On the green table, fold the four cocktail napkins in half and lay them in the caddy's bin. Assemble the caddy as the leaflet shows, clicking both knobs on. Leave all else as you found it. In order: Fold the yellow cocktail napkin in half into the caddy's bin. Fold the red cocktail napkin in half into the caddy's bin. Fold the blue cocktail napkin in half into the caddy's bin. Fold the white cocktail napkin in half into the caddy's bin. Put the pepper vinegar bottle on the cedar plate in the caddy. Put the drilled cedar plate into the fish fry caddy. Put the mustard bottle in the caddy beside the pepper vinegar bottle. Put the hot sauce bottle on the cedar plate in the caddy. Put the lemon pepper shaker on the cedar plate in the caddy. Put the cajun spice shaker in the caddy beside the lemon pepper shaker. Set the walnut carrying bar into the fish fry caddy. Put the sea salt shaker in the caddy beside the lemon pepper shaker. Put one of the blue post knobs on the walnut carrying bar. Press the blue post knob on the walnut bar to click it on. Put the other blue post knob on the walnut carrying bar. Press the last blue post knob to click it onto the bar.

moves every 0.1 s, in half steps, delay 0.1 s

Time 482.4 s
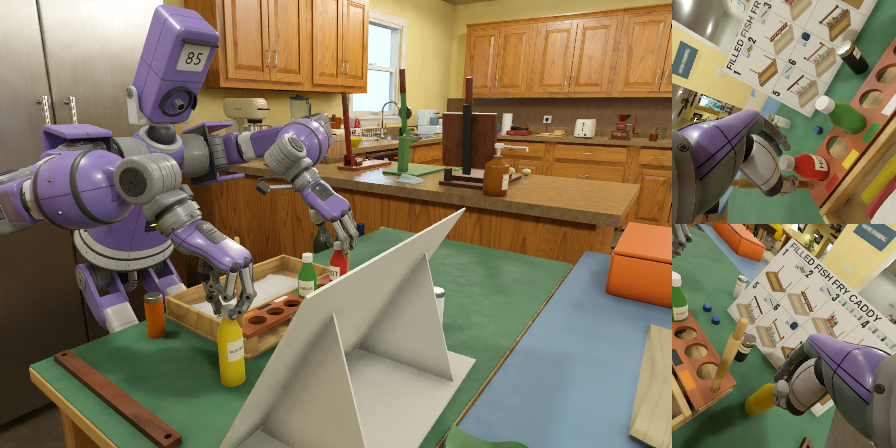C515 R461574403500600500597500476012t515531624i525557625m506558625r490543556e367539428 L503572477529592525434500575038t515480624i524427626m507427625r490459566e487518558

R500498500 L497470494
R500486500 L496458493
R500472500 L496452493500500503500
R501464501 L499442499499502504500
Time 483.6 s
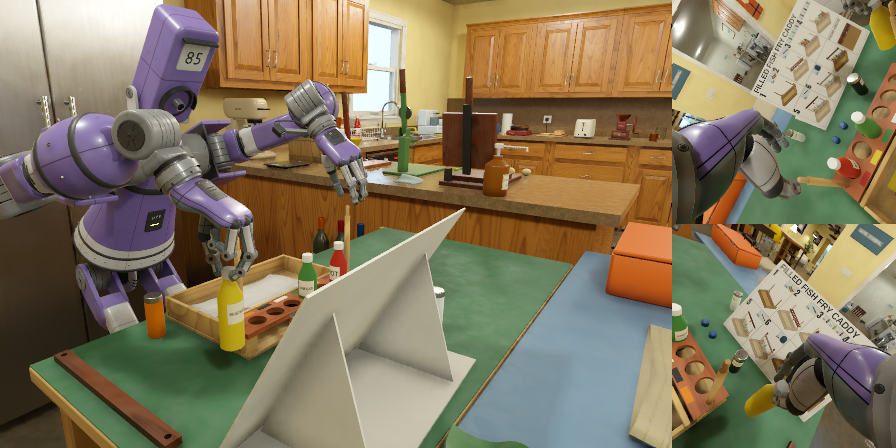C515 R462556404500600500597500476012t515531624i524557625m506558625r490543556e372531429 L511545483526595514454500589053t515487624i524419626m507419625r490459566e488511574

R536452532500502500500i496487495m500491496 L553502546499532507500
R547456541 L550504543499528507500
R551470548500502500500 L546508539499524507500
R553484552500502500500e541482518 L540508534497520506500
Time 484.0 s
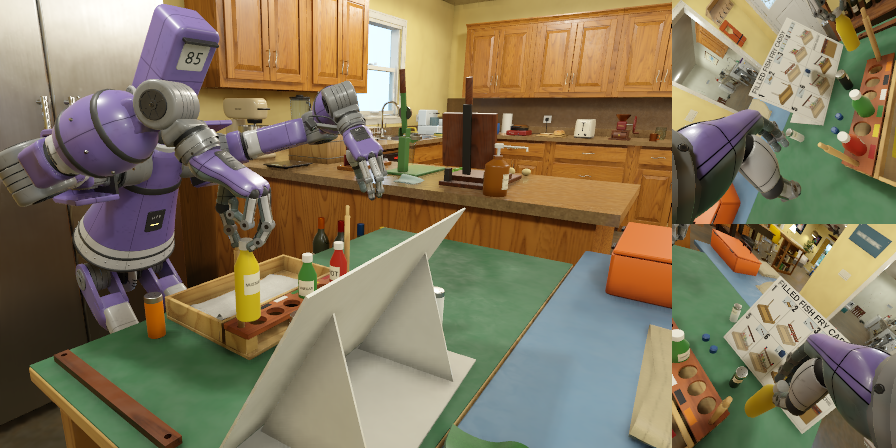C515 R470547411500600500597500475012t515530624i523558626m506558625r490543556e381526432 L522545492524597507474500597054t515488624i524419626m507418625r490459566e490517583

R554494556500504500500e540486520 L534510531499518504500
R553500558e540490520 L528508525499516504500
R554502562499504499500 L524508521500512503500
R554502565 L514504511
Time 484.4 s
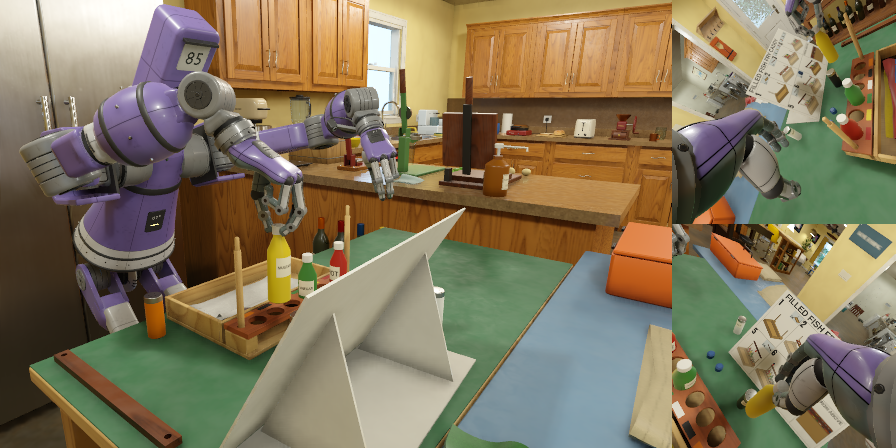C515 R481546422500600500596500473012t515530624i523558626m506558625r490543556e390524437 L529547498521598503487500599054t515488624i524419626m507418625r490459566e491520586

R556502566500502500500 L504502504500502500500
R553508566500504500500
R551514565
R549520562
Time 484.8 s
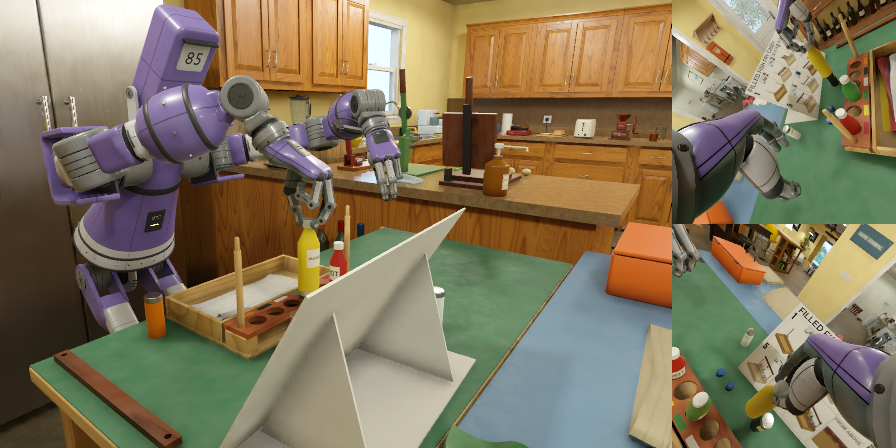C515 R493548436500600500596500471012t515530624i523558626m506558625r490543556e399524443 L530547499521598503488500599054t515488624i524419626m507418625r490459566e491521586

R544524560500502500500e536502529
R534524556500504500500e531504525
R527522555e520504520
R519522552501502499500
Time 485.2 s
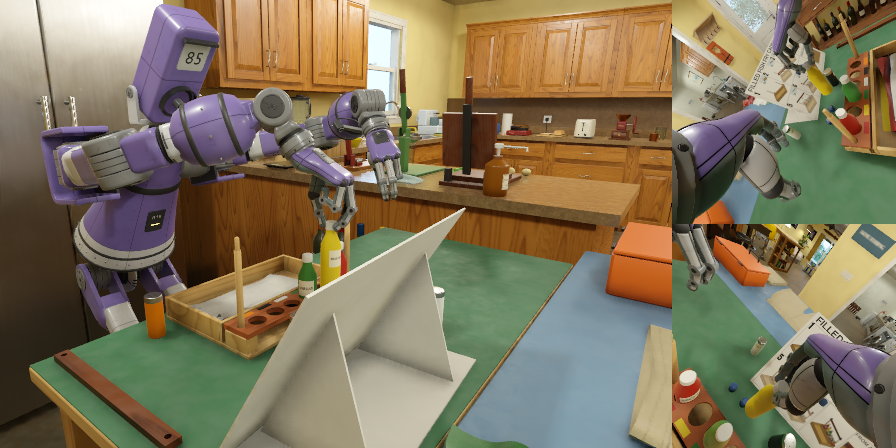C515 R501553448500600500595500469012t515530624i523558626m506558625r490543556e406524448 L530547499521598503488500599054t515488624i524419626m507418625r490459566e491520586

R510518549
R500516548
R493512547
R486508540
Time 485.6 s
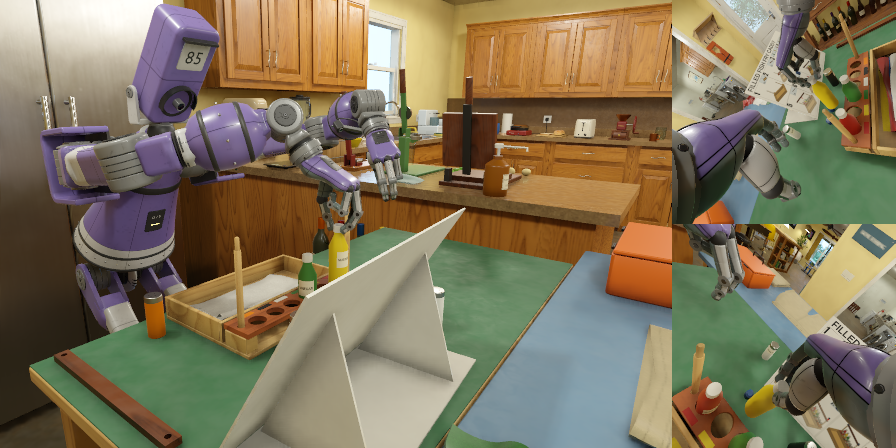C515 R503557458500600500595500468012t515530624i523558626m506558625r490543556e408526449 L530547499521598503488500599054t515488624i524419626m507418625r490459566e491520586

R483508534t502520493i499487495
R480506526
R476504521
R475504520
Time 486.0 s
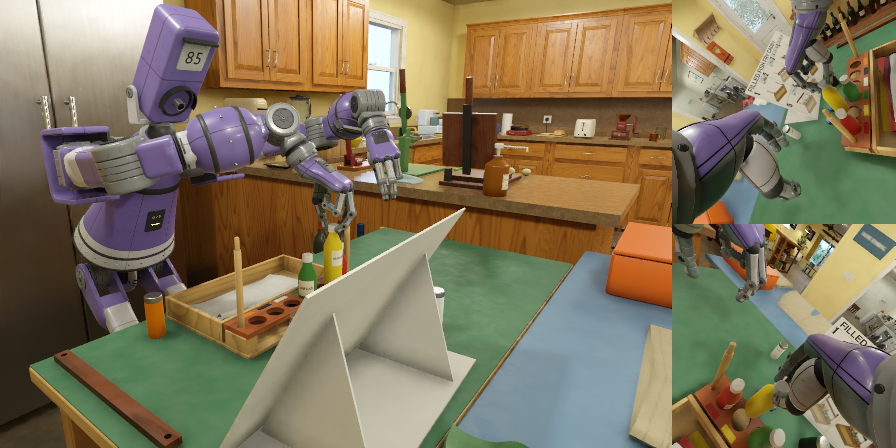C515 R499558465500600500595500468012t515530624i524557626m506558625r490543556e406527447 L530547499521598503488500599054t515488624i524419626m507418625r490459566e491520586

R475502517
R485502510
hold
R500500500
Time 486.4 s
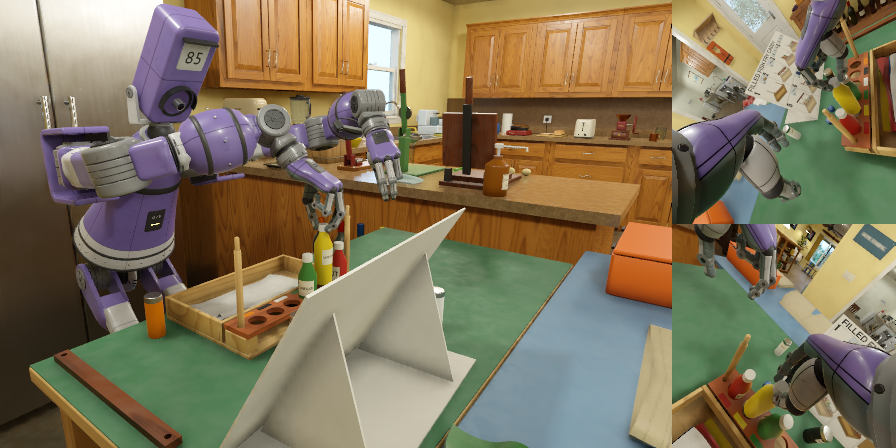C515 R495559468500600500595500468012t515530624i525557626m506558625r490543556e404528446 L530547499521598503488500599054t515488624i524419626m507418625r490459566e491520586

hold
hold
hold
R500498500
Re500494500
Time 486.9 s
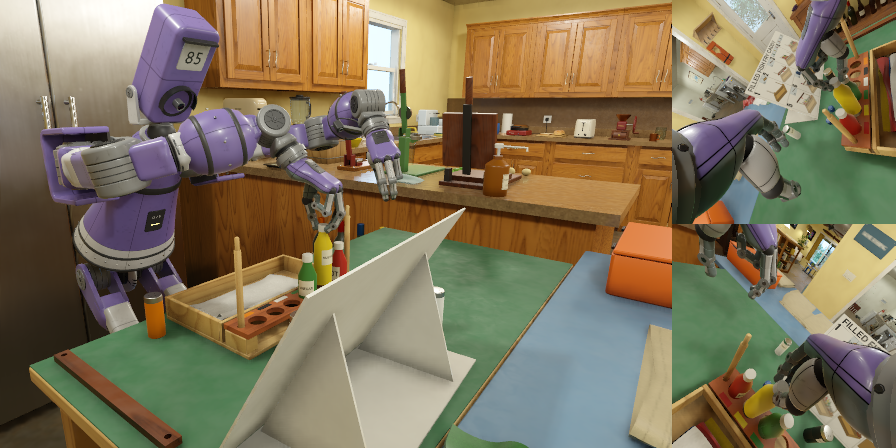C515 R495559468500600500595500468012t515530624i525557626m506558625r490543556e404528446 L530547499521598503488500599054t515488624i524419626m507418625r490459566e491520586

Le499496501
hold
hold
R500500500
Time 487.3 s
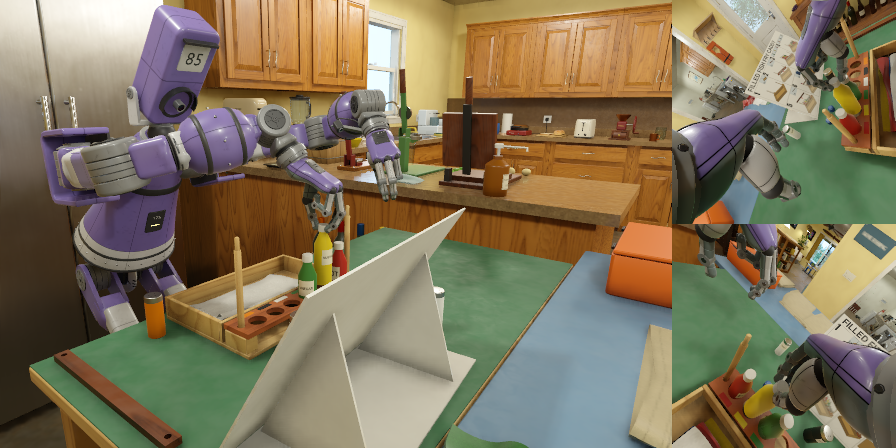C515 R495559468500600500595500468012t515530624i525557626m506558625r490543556e404527445 L530547499521598503488500599054t515488624i524419626m507418625r490459566e490520586

R503502500
R503506500
R501506501i496487495
R500506500
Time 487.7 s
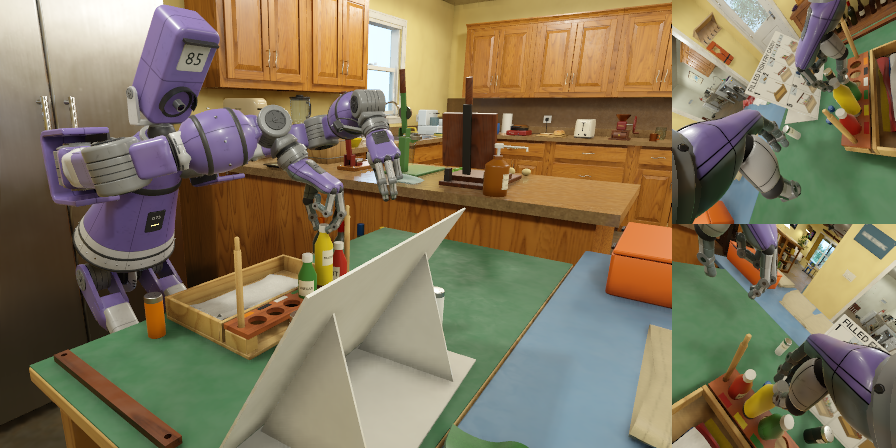C515 R496560468500600500595500468012t515530624i525557626m506558625r490543556e404527446 L530547499521598503488500599054t515488624i524419626m507418625r490459566e490520586

R500508500
R500510500
R500510500
R500508500
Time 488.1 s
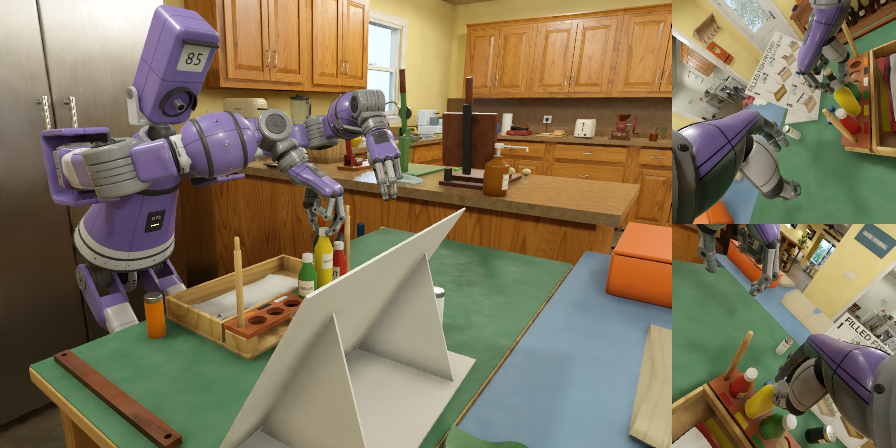C515 R496562468500600500595500468012t515530624i523558626m506558625r490543556e404528445 L530547499521598503488500599054t515488624i524419626m507418625r490459566e490520586

R500510500
R500510500
R500510500
R500510500
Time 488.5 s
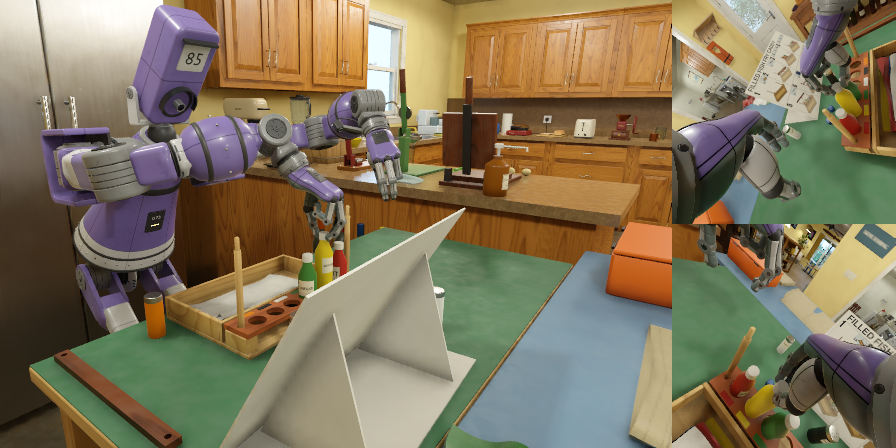C515 R496564468500600500595500468012t515530624i523558626m506558625r490543556e404530445 L530547499521598503488500599054t515488624i524419626m507418625r490459566e490520586

R499512501
R499512501
R500512500
R500510497
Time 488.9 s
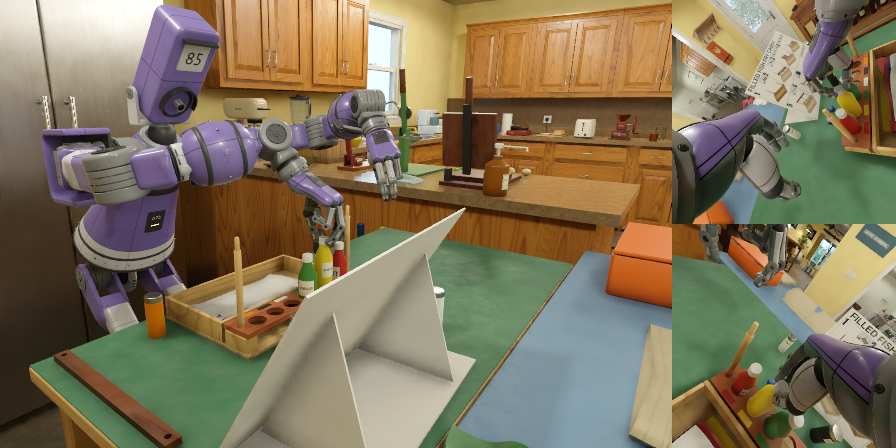C515 R496566468500600500595500468012t515530624i523558626m506558625r490543556e404531445 L530547499521598503488500599054t515488624i524419626m507418625r490459566e490520586

R499510499
R500510500
R501510501
R500510500
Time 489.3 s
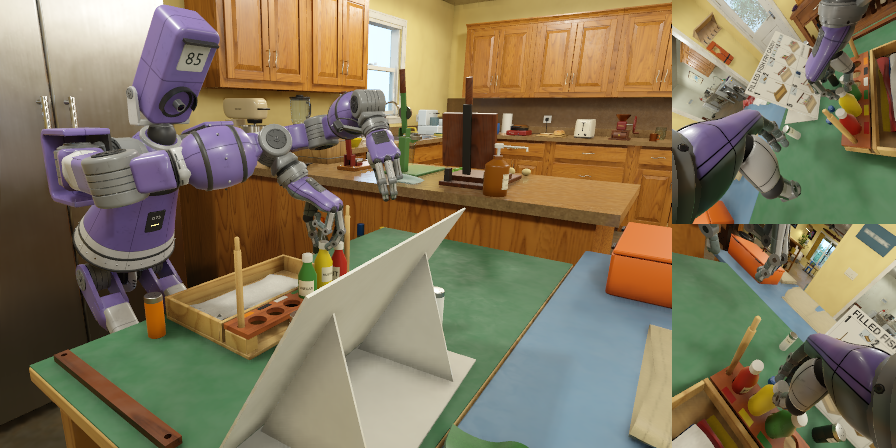C515 R496569468500600500595500468012t515530624i523558626m506558625r490543556e404533445 L530547499521598503488500599054t515488624i524419626m507418625r490459566e490520586

R500510500
R500508500
R500506500
R499506501t501520493i498487495
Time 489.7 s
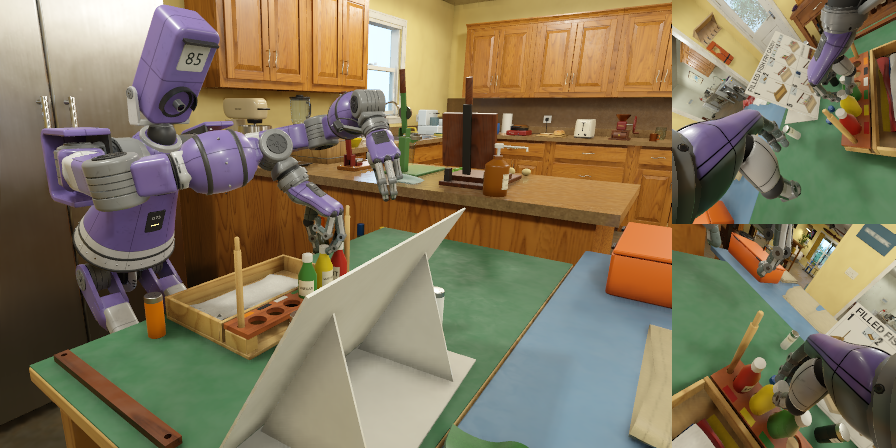C515 R496571468500600500595500468012t515530624i523558626m506558625r490543556e403534445 L530547499521598503488500599054t515488624i524419626m507418625r490459566e490520586

R500506500
R500504500
R500504500
R500500500
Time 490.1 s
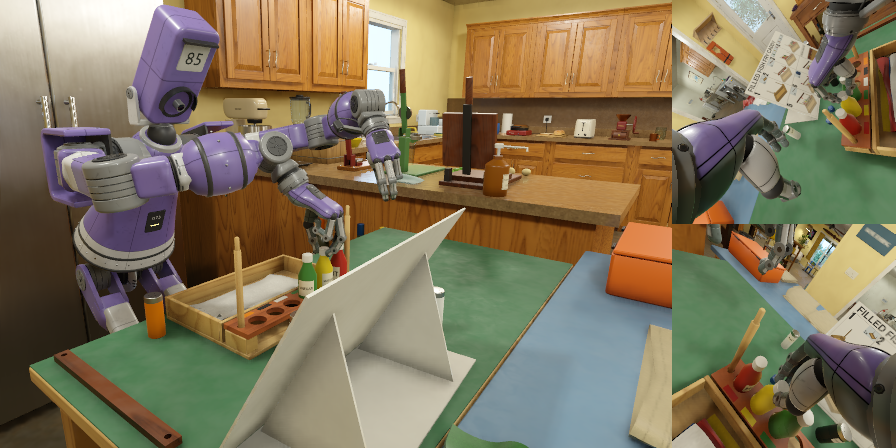C515 R496572468500600500595500468012t514530624i523557626m506558625r490543556e403534445 L530547499521598503488500599054t515488624i524419626m507418625r490459566e490520586

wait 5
Rt501517495i498489496m500492496
Rt500507498i499495498m500497498
Rt500499500i500501500m500501500
Rt500499500
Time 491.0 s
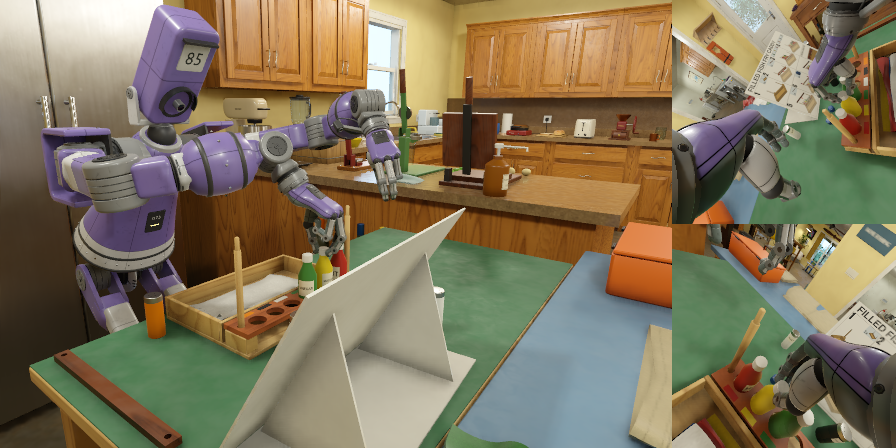C515 R496572468500600500595500468014t514529624i523558626m506559625r490543556e403534445 L530547499521598503488500599054t515488624i524419626m507418625r490459566e490520586

Rt500499500i500502500m500502500
Rt500499500i500502500m500502500
R500502500t500496500i500505500m500505500r500500501
Rt501490500i500513500m500512500r500498505
Rr500497506
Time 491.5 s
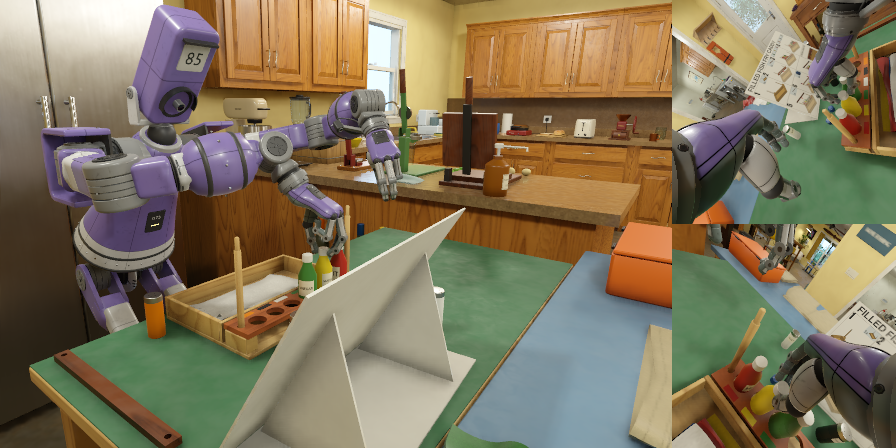C515 R496572468500600500595500468026t514524624i523565626m506565625r490542557e403534445 L530547499521598503488500599054t515488624i524419626m507418625r490459566e490520586

Rt501495500r500498506
Rt500501500r500500505
Rr500500504
hold
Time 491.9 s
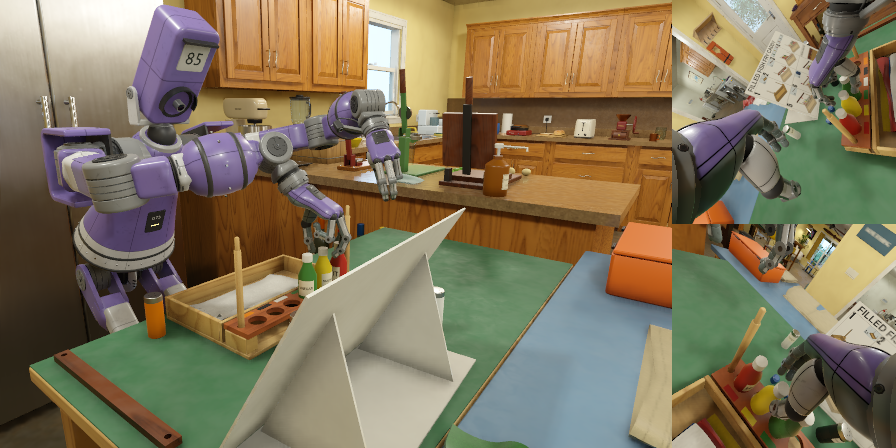C515 R496572468500600500595500468037t515520624i523573626m506572625r490540564e403534445 L530547499521598503488500599054t515488624i524419626m507418625r490459566e490520586

hold
Rr500500501
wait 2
R500486500
R500474500500502500500
R500468500
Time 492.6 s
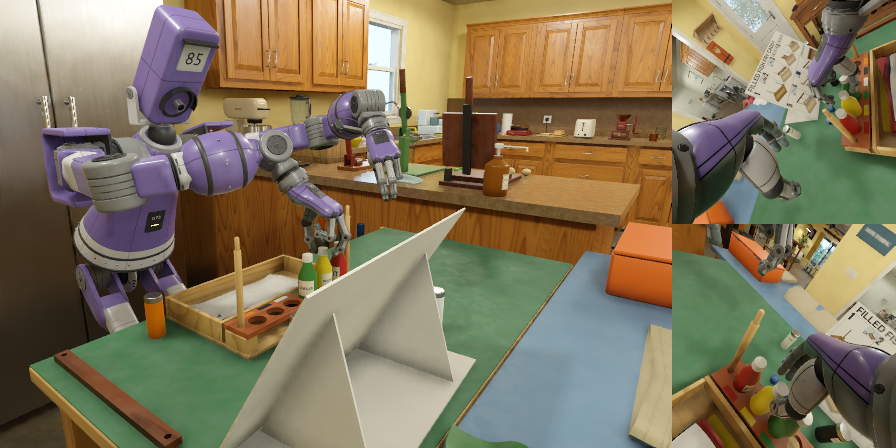C515 R496569468500600500595500468036t515521624i523573626m506572625r490540566e404533445 L530547499521598503488500599054t515488624i524419626m507418625r490459566e490520586

R500468500499502501500t500497500i500503499m500503500
R499470496497504503500t500491500i500508499m500509500
R499472490496506501500i500508500
R494476475494508503500
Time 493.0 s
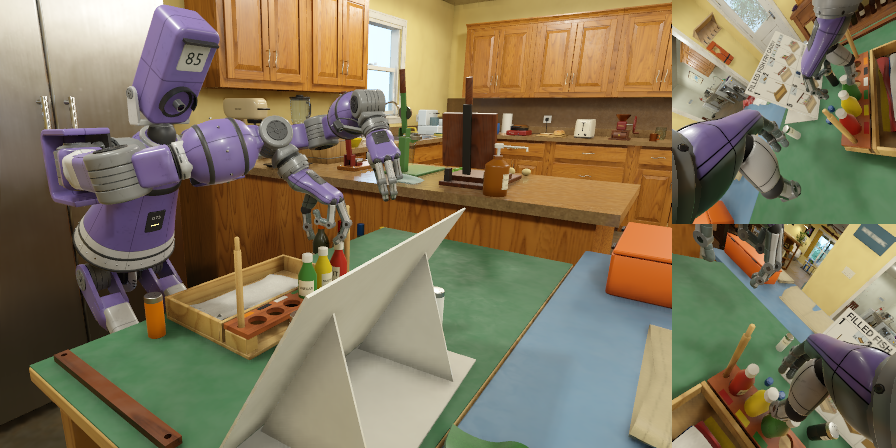C515 R495563467499600498594500465050t515514624i523579625m506580625r490540566e404529446 L530547499521598503488500599054t515488624i524419626m507418625r490459566e490520586

R487476456492508503500
R484480439490510504500
R484488431490512504500
R485500429489514506500e484488490
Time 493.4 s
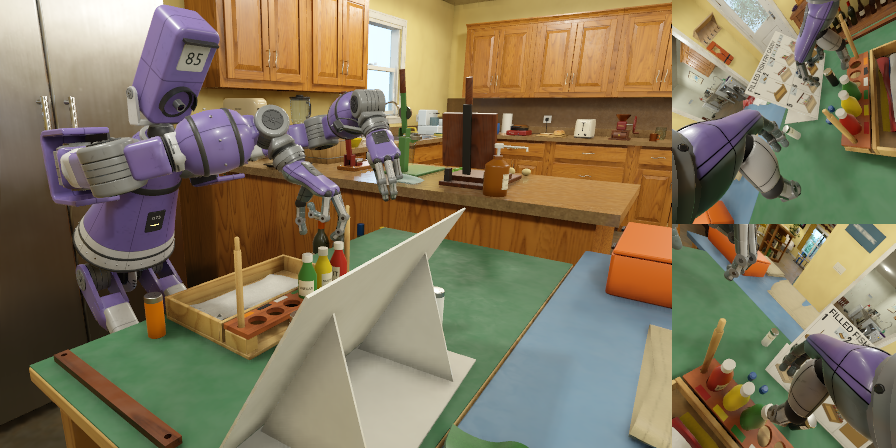C515 R492559455496600493591500459054t515512624i523581626m506581625r490540566e402527444 L530547499521598503488500599054t515488624i524419626m507418625r490459566e490520586

R487508425489514506500e484490490
R490514425489514506500
R491520427489514506500
R492522434490514504500
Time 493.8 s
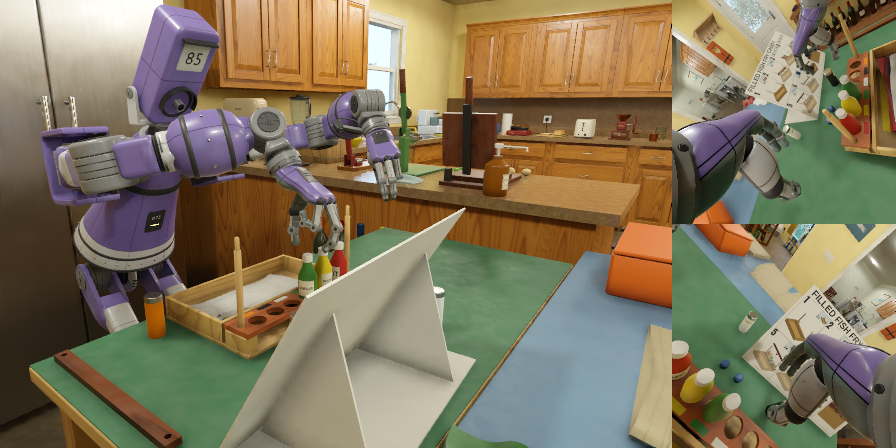C515 R490562440491599485586501450054t515512624i523581626m506581625r490540566e400526443 L530547499521598503488500599054t515488624i524419626m507418625r490459566e490520587

R492524439492514506500
R494526446493512504500
R495528456493510504500
R497532466494508503500
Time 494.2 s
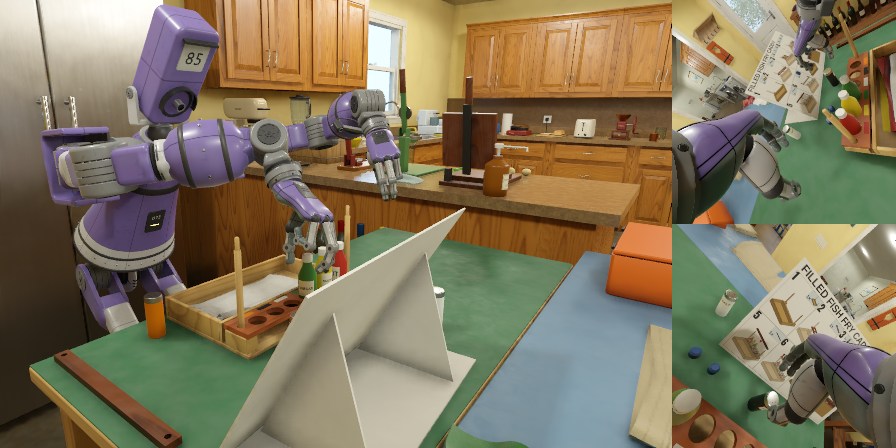C515 R488567428486597482582501442054t515512624i523581626m506581625r490540566e400528442 L530547499521598503488500599054t515488624i524419626m507418625r490459566e490520587

R497534475496506501500
R497534477497506500500
R498532482
R497530486499504501500
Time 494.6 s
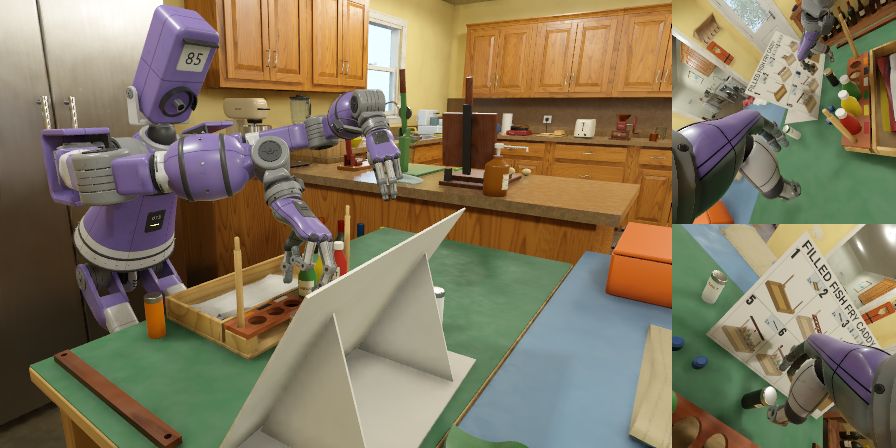C515 R488574424485597480579500439054t515512624i523581626m506581625r490540566e400532442 L530547499521598503488500599054t515488624i524419626m507418625r490459566e490520587

R497526489
R499516493499502501500
R500506497
hold
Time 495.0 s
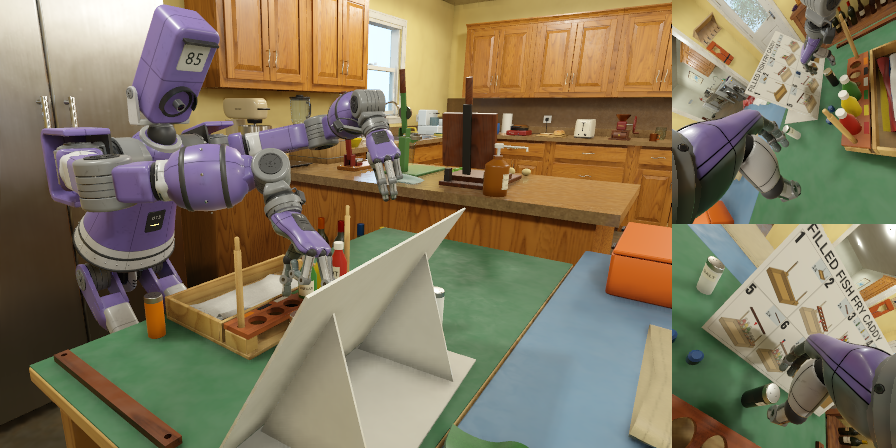C515 R487577422483597480578500438054t515512624i523581626m506581625r490540566e400534442 L530547499521598503488500599054t515488624i524419626m507418625r490459566e490520587

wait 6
R500502500
R499506499
R499508499e499498499
R499510496e499498499
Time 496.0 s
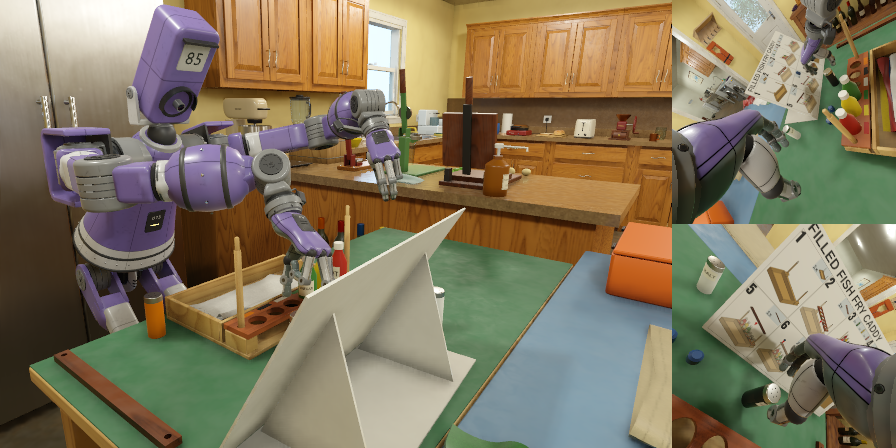C515 R487578422483596480578500438054t515512624i523581626m506581625r490540566e400534442 L530547499521598503488500599054t515488624i524419626m507418625r490459566e490520586

R500510497
R497514497
R497512497
R497512497
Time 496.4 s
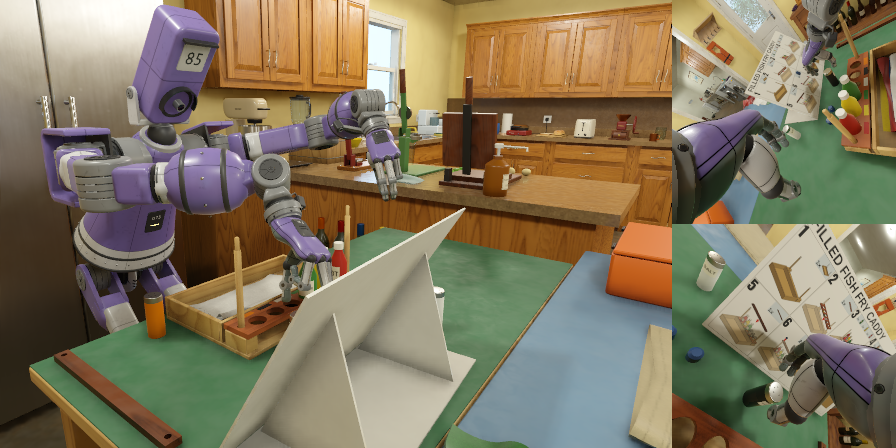C515 R487580421483597480578500438054t515512624i523581626m506581625r490540566e400535442 L530547499521598503488500599054t515488624i524419626m507418625r490459566e490520586

R500510497
R500512497
R500512497
R497512497
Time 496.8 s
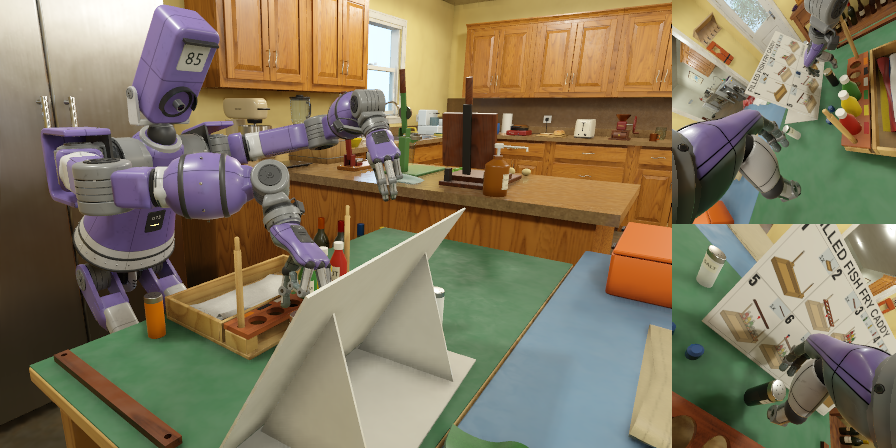C515 R487583421483597480578500438054t515512624i523581626m506581625r490540566e400536442 L530547499521598503488500599054t515488624i524419626m507418625r490459566e490520586

R497512497
R499510499
R499508499
R500504500
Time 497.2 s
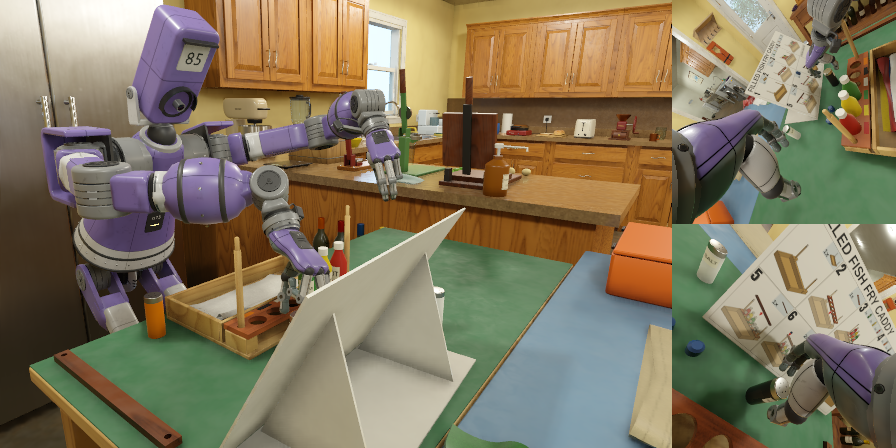C515 R486585420483596480578500438054t515512624i523581626m506581625r490540566e399537441 L530547499521598503488500599054t515488624i524419626m507418625r490459566e490520586

R500502500
R500500500500500497500
R500500500
hold
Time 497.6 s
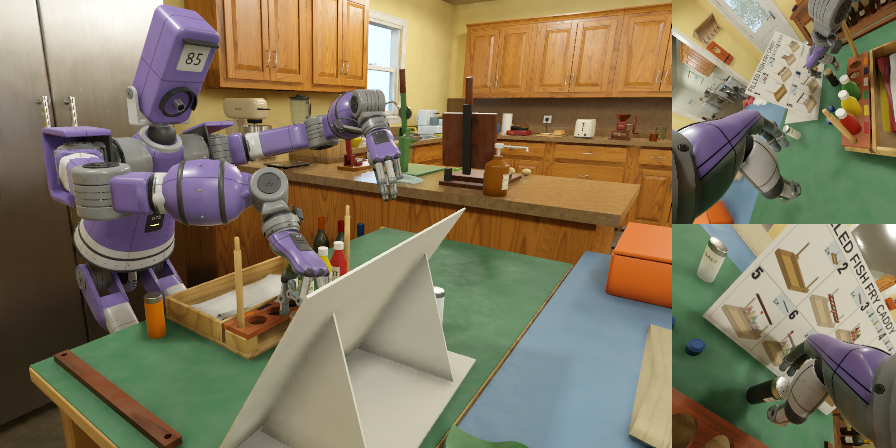C515 R486585420484597480578500438054t515512624i523581626m506581625r490540566e399537441 L530547499521598503488500599054t515488624i524419626m507418625r490459566e490520586

Rt500506500i500496500m500496500
Ri500495500m500495500
Ri500495500m500495500
Rt500504500i500495500m500495500
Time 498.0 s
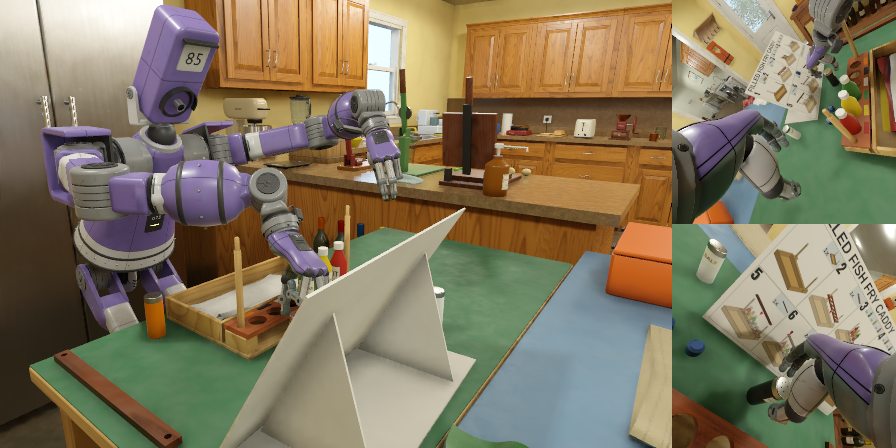C515 R486585420485597480578499438046t515517624i523577626m506577625r490540566e399537441 L530547499521598503488500599054t515488624i524419626m507418625r490459566e490520586

Ri500495500m500495500
Rt500503500i500494500m500495500
Rt500503500i500494500m500495500
Rt500503500i500494500m500495500
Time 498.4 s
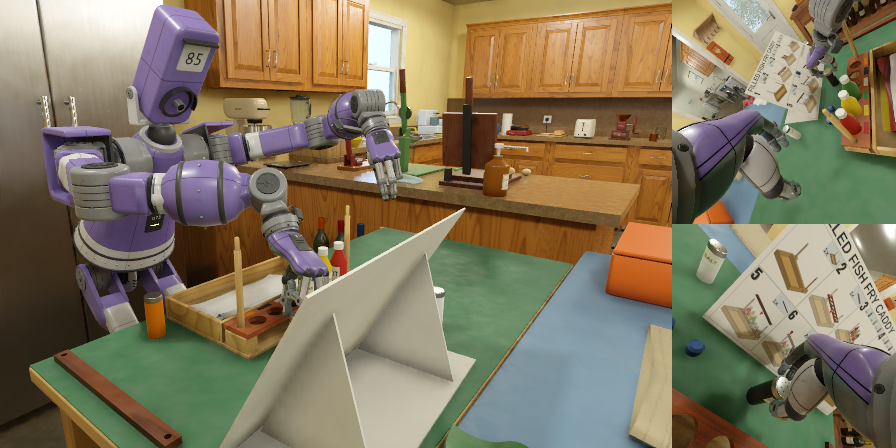C515 R486585420485597480578499438036t515520624i523571626m506571625r490540566e399537441 L530547499521598503488500599054t515488624i524419626m507418625r490459566e490520586

Rt500503500i500494500m500495500
Rt500503500i500494500m500495500
Rt500504500i500494500m500495500
Rt500499500i500499499m500495500
